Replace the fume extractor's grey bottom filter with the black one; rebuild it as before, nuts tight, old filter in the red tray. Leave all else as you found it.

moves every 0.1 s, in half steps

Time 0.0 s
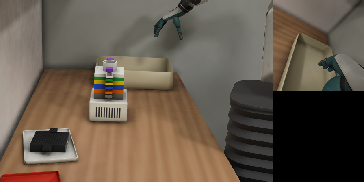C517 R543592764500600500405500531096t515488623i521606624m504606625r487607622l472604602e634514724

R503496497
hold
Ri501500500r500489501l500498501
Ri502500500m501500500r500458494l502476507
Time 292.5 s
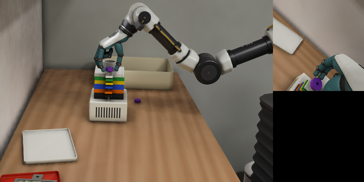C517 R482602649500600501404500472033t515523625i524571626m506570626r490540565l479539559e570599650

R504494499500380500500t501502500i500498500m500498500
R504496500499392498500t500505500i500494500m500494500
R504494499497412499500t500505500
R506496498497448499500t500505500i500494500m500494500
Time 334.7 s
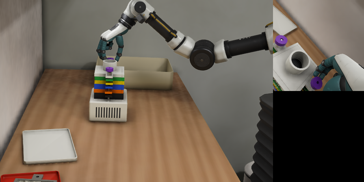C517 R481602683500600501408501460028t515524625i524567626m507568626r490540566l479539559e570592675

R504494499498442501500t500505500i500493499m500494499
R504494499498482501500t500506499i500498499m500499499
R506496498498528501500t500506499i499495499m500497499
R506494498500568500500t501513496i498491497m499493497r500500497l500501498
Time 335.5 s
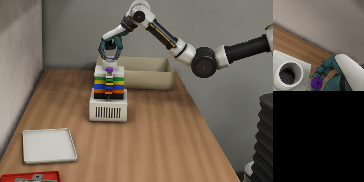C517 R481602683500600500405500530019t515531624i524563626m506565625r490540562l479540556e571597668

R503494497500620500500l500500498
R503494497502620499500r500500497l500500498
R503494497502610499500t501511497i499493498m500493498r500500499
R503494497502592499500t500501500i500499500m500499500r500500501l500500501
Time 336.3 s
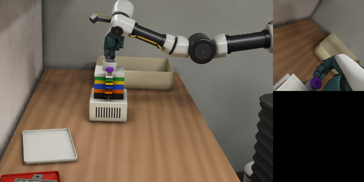C517 R481602683500600501474499597029t514526624i524569625m506570625r490540562l479540556e564580650

Ri499504500m500502500r500500503
Ri499500500l500500502
Ri500499500r500500502
Ri500499500m500499500r500500502
R501496497l500500501
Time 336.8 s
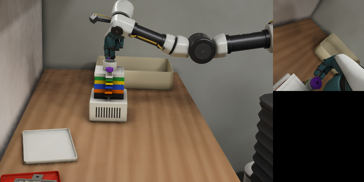C517 R481602683500600501473499596033t514523624i524571625m506571625r490540565l479540558e564580650

hold
Rl500499501
hold
hold
R506496498498490501500
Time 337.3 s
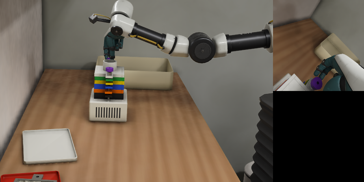C517 R481602683500600501473499596033t514523624i524571625m506571625r490540566l478539559e563580650

R506496498498476501500
R506496500500450500500
R506496500500426500500
R507498502500404500500
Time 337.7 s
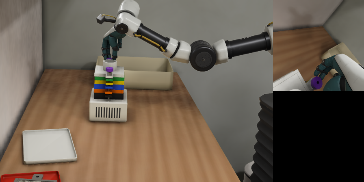C517 R481602683500600500446500584033t514523624i524571625m506571625r490540566l478539560e566590653

R505496502500388500500
R505496502500382500500
R503494501501378502500
R502496499500378500500
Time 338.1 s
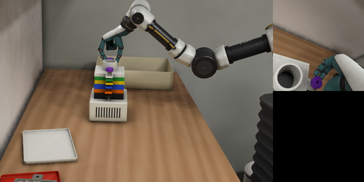C517 R481602683500600500402500521033t514523624i524571625m506571625r490540566l478539560e571597667

R502494499498380501500t501503500i500496500m500497500
R503496501498394501500t501504500i500495500m500495500
R503494501498414501500i500495500m500495500
R504494499498454501500t500503500i500495500m500495500
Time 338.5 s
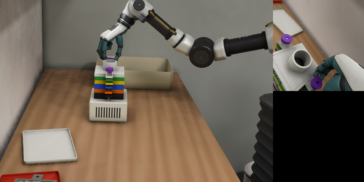C517 R481602684500600501413500451026t515526624i524567626m506567625r490540566l478539560e570588677

R505494496498496501500t500503500i500499500m500500499
R506496498500542500500t500503501m500501500
R506496498500576500500t500501500i500497499m500498499
R505496496500600500500t501508498i499493498m500493498r500500499l501500499
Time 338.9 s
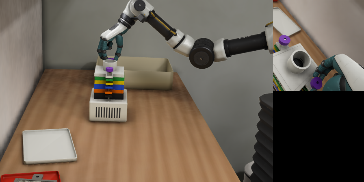C517 R481602683500600500405500468023t515528625i524566626m506567626r490540566l478539560e571592676

R502496495500614500500t502516494i498488497m499489496r500500497l501500497
R503496497500620500500t502520493i498487496m499487495
R503496497500622500500r500500497
R504494499502622499500m500487496r500500497l501501497
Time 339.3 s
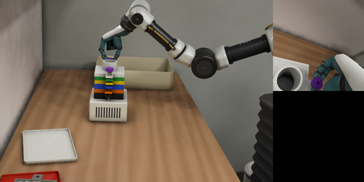C517 R481602683500600499411500545019t515531623i524564625m506566625r490540563l479539557e570597663

R503494497502618499500t501517495i498489497m500489496l500500498
R503494497502602499500t500508498i499495499m500495499r500500499l500500499
R505494496502586499500t500500499i500501500m500501500r500500502l500500502
R506494498501550497500t500498500i500503500m499503500r500500502l500500502
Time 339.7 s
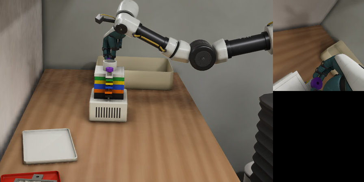C517 R481602683499600500462500593020t515530624i524564626m506566626r491540561l479539555e565585651

R506496498501510497500t500496500i500505500m499505500
R506496498500466500500m500503499
R506498500500432500500
R505498502500408500500t500498500i500502500r500500501l500500501
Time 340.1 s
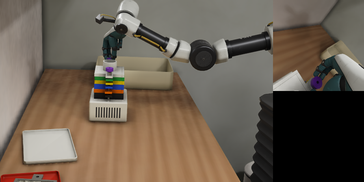C517 R481602683500600500450500587028t515526624i524569626m506570625r491540563l479539557e566589653

R505496502500392500500t500498500r500500502l500500502
R504496500500384500500t500497501
R504496499500378500500r500500502
R502496499500378500500l500500501
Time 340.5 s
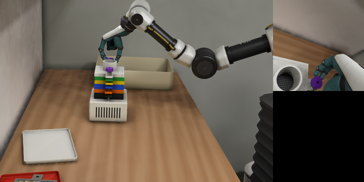C517 R481603683500600500404500527032t515524624i524570626m506570625r491540565l479539559e571598666

R503494501500378500500
R503494501498390501500t500506500i500494500m500496501
R502494499498408501500
R504494499498442501500t500506500i500494500m500496500
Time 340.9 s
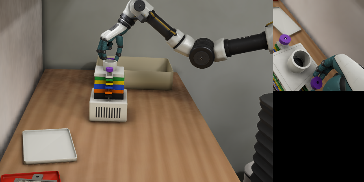C517 R481602684500600501411500454025t515527625i524567626m506568626r491540566l478539559e570589677

R503494497498484501500t500502500i500498500m500497500
R506496498498528501500t500506498i499496499m500497499
R506496498500568500500t501515495i499492497m500493497r499501498l501500498
R505496496500594500500t503522492i498488496m500490495r500500497
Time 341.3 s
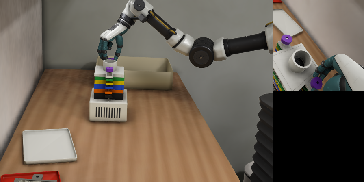C517 R481602684500600500407500463021t514530624i524566626m506566626r490540565l479539559e571591676

R502496495500612500500l501501497
R502494495500618500500t503520493i498487496m499489496r500500497
R502494495500622500500r500500497l501500498
R502494495500620500500l500500498
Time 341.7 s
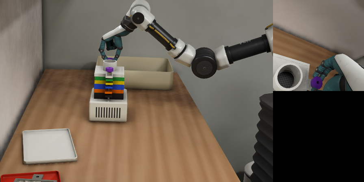C517 R481603683500600499405500530019t514531624i524565625m506565625r490540562l479540556e570597664

R500494496502620499500r500500497l500500498
R501494497502610499500t502511497i499493498m500494498r500500499l500500499
R503494497502592499500t500501500i500499500m500499500r500500501l500500501
R503494497502562499500t500498500i500502500m500502500
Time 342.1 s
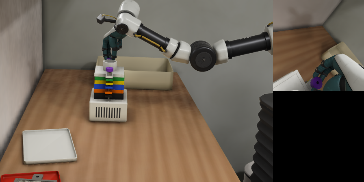C517 R481603683499600499453500588020t514530624i524565625m506565625r491540560l479540554e565586652

R503494497502522499500t500497500i500504500m500504500
R504494499500478500500t500496500i500505500m500504500
R506496500500440500500m500503500
R507498502500416500500t500497500m500501500r500500501l501500501
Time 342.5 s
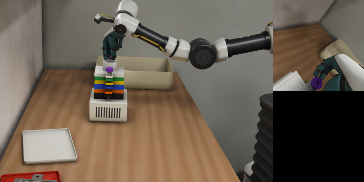C517 R481602683500600500453500588029t514526624i525570626m506570625r491540561l479540555e565588652

R504498500500396500500t501498500r500500502l500500502
R504496500500386500500t501498500i499500500l500499503
R504494500501380502500r500500502
R504494500501380502500m501500500r500500502l500500502
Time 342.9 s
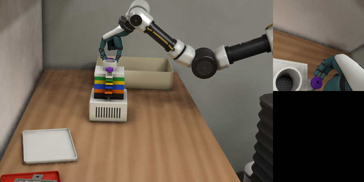C517 R481603683500600500406500533032t515524624i524571626m506570625r491540563l479539558e570598665

R502494499500378500500
R502496499500384500500t500504500i500494500m500495500r499501502l500500501
R502496499498402501500m500495500
R504496499498428501500t500504500i500494500m500495500
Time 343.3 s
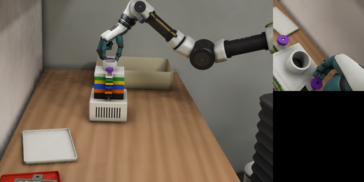C517 R481602683500600501407500464028t515525624i524568626m506568625r490540565l478539559e570590676

R504494499498470501500t500503501i500498500m500499500
R506494498498514501500t500503501
R506496498500558500500t500501499i500497499m500498499
R505496496500588500500t501509497i499493498m500493498r500500498l501500499
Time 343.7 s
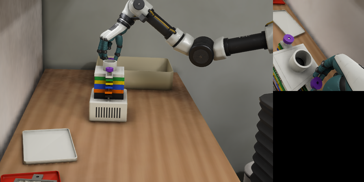C517 R481602683500600500409500459023t514529625i524566626m506567626r490540566l478539559e570591677

R503496497500608500500t502515495i498489497m500489496r500500497l501500497
R503496497500616500500t503519494i498487496m499487495
R503496497500620500500t503519493r500500497
R503496497500622500500r500500497l501501498
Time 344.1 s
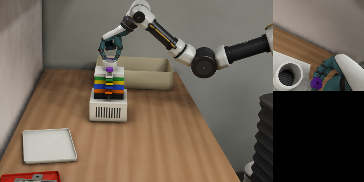C517 R481603683500600499406500533019t515530624i524564626m506565625r490540563l479539557e570598665

R503494497500620500500l501501498
R502494495502614499500t502513496i499491497m500493497l500500499
R502494495502598499500t500504499i500497499m500498499r500500501l500499501
R503494497502576499500t500499500i500502500m500502500
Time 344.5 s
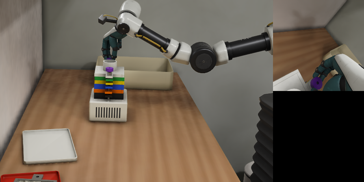C517 R481603683499600499455500589020t515529623i524564625m506565625r490540561l479540555e566588652

R505494496502544499500t500497500i500504500m500503500
R506494498501518497500t500496500i499505500m500504500
hold
R504494499500500500500t500498500i500503500m500502500r500500501l500500501
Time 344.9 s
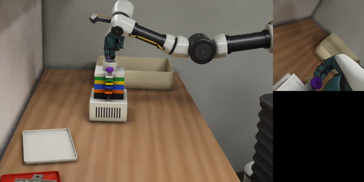C517 R481602683500600500474500596029t514526624i524569625m506569625r490540562l479539556e564580650

Rt500499501r500500502l500500502
Rt501498501m500501500
Rr500500502l500500502
R503498497500494500500r500500502
R504498499500484500500
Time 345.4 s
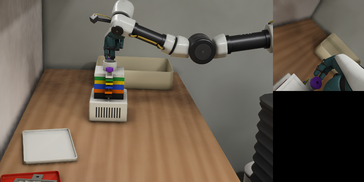C517 R481602683500600500472500596032t515524624i524571625m506570625r490540565l478539559e564581650

R504498499500462500500
R504496500500438500500
R504496500500416500500
R505496502500398500500
